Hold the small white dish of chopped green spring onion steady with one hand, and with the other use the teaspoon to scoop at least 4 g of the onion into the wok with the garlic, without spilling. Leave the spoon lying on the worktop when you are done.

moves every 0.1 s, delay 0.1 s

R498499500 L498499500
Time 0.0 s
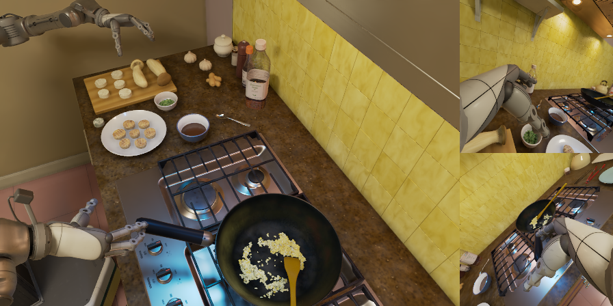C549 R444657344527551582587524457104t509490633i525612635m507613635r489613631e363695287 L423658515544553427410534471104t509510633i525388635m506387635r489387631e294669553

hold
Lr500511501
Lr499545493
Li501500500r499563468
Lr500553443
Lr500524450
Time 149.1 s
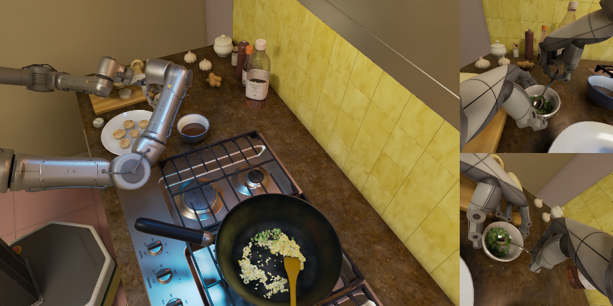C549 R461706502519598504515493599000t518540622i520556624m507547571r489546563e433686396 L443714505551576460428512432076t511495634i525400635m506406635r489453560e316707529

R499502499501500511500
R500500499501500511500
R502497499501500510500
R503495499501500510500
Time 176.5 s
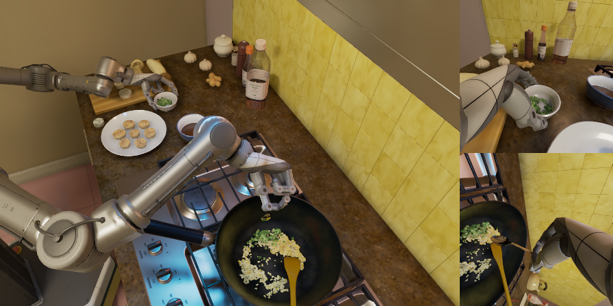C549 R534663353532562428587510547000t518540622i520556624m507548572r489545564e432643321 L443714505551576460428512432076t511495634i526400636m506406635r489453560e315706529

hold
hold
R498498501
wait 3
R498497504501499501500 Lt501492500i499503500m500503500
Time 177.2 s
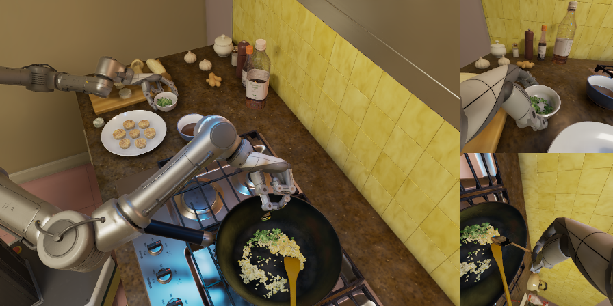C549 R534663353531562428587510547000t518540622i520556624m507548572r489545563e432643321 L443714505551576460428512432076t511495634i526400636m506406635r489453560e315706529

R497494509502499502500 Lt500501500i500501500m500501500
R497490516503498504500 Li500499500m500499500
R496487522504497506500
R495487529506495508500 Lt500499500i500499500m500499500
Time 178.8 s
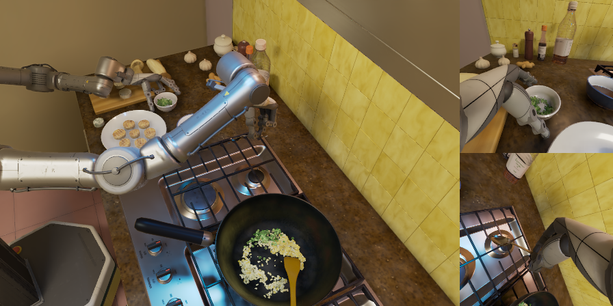C549 R525670417504593464563526573000t518540622i520556624m507548572r489545563e445644365 L443714505551576460428512432104t509511633i526388635m507388636r489457571e316706529

R487520544514498509500m500500499
R486521543514499508500 L498496500
R486521543514500508500 L498493501
R487521541514500508500m500499501 L497488502
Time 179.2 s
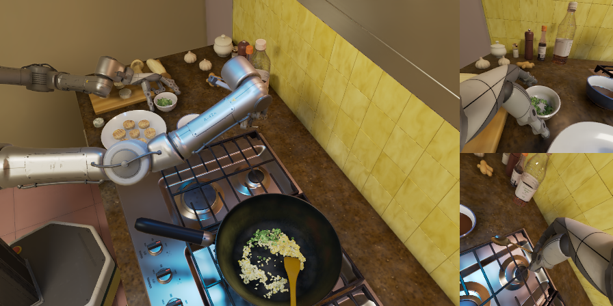C549 R520679437492598483559519579000t518540622i520556624m507548571r489545563e445649375 L443713505551576460428512432104t509511633i526388635m507388636r489457571e316706529

R487522539513500507500r500500501 L496483503
R487522537512500506500 L493478504
R487522536511500505500m500500501 L489476505
R487523534510500504500r500500501 L484475507
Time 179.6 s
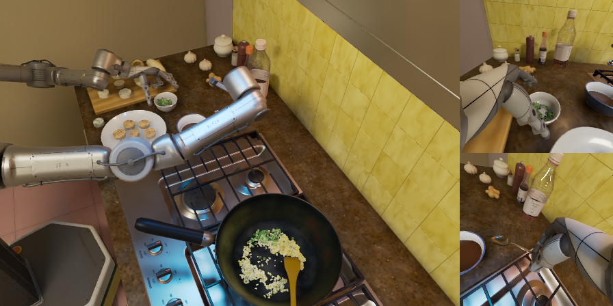C549 R514689455481598501557510582000t518540622i520556624m507547572r489545564e444656383 L441705507551576460428513432104t509511633i526388635m507388636r489457571e316704531

R487523532509500503500 L480475510
R488523530508500502500m500500501 L475476516
R489523527508500502500 L472477522
R490524523507500501500 L471477528e476481523
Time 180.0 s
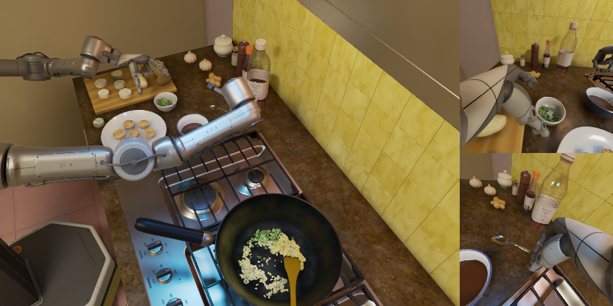C549 R510700469476596513556503583000t518540622i520556624m507547573r489545565e442664390 L432696512551576460428513432104t509511633i526388635m507388636r489457571e311699537

R491524519505500501500 L472477532
R494524513504500501500m499500499r500500499 L473478535
R495522508 L473478536
R496520504m500501498r500500498 L473478536
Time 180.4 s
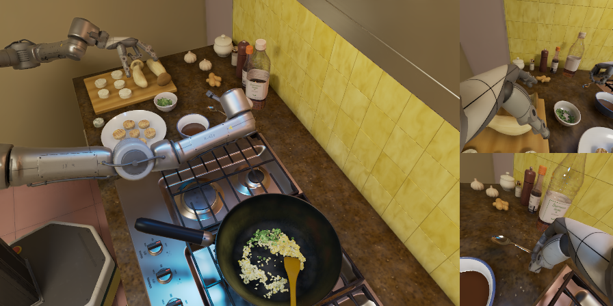C549 R508711476474595519556498583000t518540622i520556624m507547573r489545565e439670394 L421686527551576460428513432104t509511633i526388635m507388636r489457571e299692546

R497518501501500500500 L472477536
R498514499 L473477536
R498512499 L473478536
R498508499r500501500 L473478536
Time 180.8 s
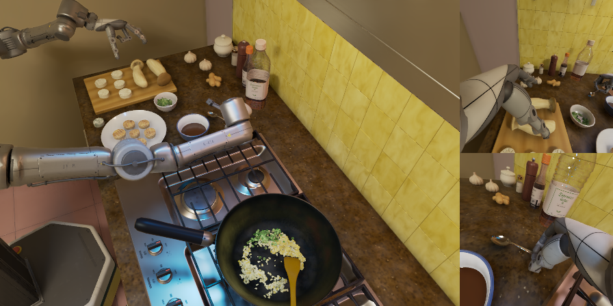C549 R507719478474594520556498583000t518540622i520556624m507548571r489545563e438673397 L408676544551576459428513432104t509511633i526388635m507388636r489457571e282680554

R498505498 L474478535
R498501498 L477480531e479476507
R498500498 L480484525e484480505
L486488517
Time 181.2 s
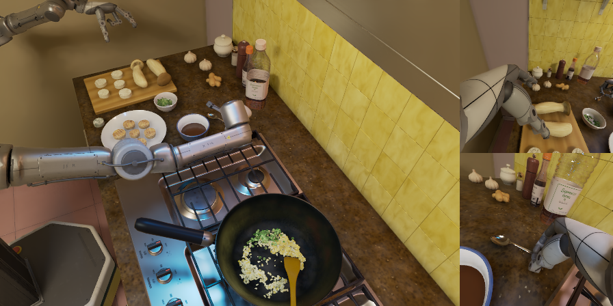C549 R507720478474594520556498583000t518540622i520556624m507548571r489546563e438673397 L399669557551576459428513432104t509511633i526388635m507388636r489457571e274673556

L492492510
L496496505
hold
Rm500499501r500499501
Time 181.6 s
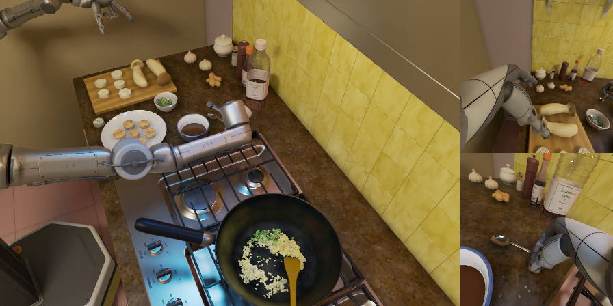C549 R507721478474594520556498583000t518540622i520556624m507548571r489546563e438673397 L396666561551576459428513432104t509511633i526388635m507388636r489457571e270669557

hold
Rm500499502
Rr500500501
Rr500500502 L500499498
Rm499500501 L500499497
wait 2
